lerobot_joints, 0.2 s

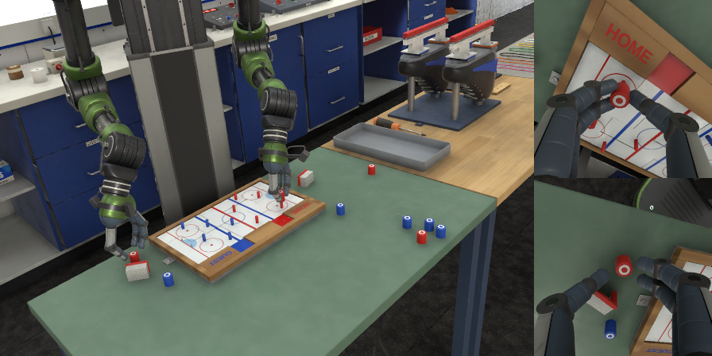R joints -12 -23 109 -33 -67 -116, 342 -216 44, -4 4 -100, -71 70 6, 31, tips 0 -25 145, 12 23 146, -12 23 147. L joints -5 -32 118 21 -56 143, 291 174 62, -8 4 -100, 82 -57 -8, 11, tips 0 14 145, 12 -14 146, -12 -14 146. Torso joints 709. Base. Camera 1386 -126 693, -86 21 -46, 29 95 -10
{"right_j1.pos": -11.7, "right_j2.pos": -23.4, "right_j3.pos": 109.5, "right_j4.pos": -32.6, "right_j5.pos": -67.3, "right_j6.pos": -116.0, "right_grip.pos": 24, "right_thumb_x.pos": 0.0, "right_thumb_y.pos": -24.6, "right_thumb_z.pos": 145.4, "right_index_x.pos": 11.5, "right_index_y.pos": 23.5, "right_index_z.pos": 146.4, "right_middle_x.pos": -11.5, "right_middle_y.pos": 23.2, "right_middle_z.pos": 146.7, "left_j1.pos": -4.7, "left_j2.pos": -32.1, "left_j3.pos": 118.0, "left_j4.pos": 20.9, "left_j5.pos": -56.5, "left_j6.pos": 143.4, "left_grip.pos": 9, "left_thumb_x.pos": 0.0, "left_thumb_y.pos": 13.6, "left_thumb_z.pos": 144.7, "left_index_x.pos": 11.5, "left_index_y.pos": -14.3, "left_index_z.pos": 146.3, "left_middle_x.pos": -11.5, "left_middle_y.pos": -14.2, "left_middle_z.pos": 146.2, "t1.pos": 709.0, "forward.pos": 0.0, "left.pos": 0.0, "turn_left.pos": 0.0}

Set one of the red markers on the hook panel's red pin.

{"right_j1.pos": -11.8, "right_j2.pos": -23.1, "right_j3.pos": 108.1, "right_j4.pos": -33.0, "right_j5.pos": -66.4, "right_j6.pos": -115.3, "right_grip.pos": 24, "right_thumb_x.pos": 0.0, "right_thumb_y.pos": -25.0, "right_thumb_z.pos": 145.3, "right_index_x.pos": 11.5, "right_index_y.pos": 24.0, "right_index_z.pos": 146.9, "right_middle_x.pos": -11.5, "right_middle_y.pos": 23.3, "right_middle_z.pos": 146.8, "left_j1.pos": -4.7, "left_j2.pos": -32.0, "left_j3.pos": 117.1, "left_j4.pos": 21.1, "left_j5.pos": -55.8, "left_j6.pos": 143.0, "left_grip.pos": 0, "left_thumb_x.pos": 0.0, "left_thumb_y.pos": 2.6, "left_thumb_z.pos": 140.1, "left_index_x.pos": 11.5, "left_index_y.pos": -4.8, "left_index_z.pos": 143.2, "left_middle_x.pos": -11.5, "left_middle_y.pos": -5.0, "left_middle_z.pos": 143.2, "t1.pos": 709.0, "forward.pos": 0.0, "left.pos": 0.0, "turn_left.pos": 0.0}
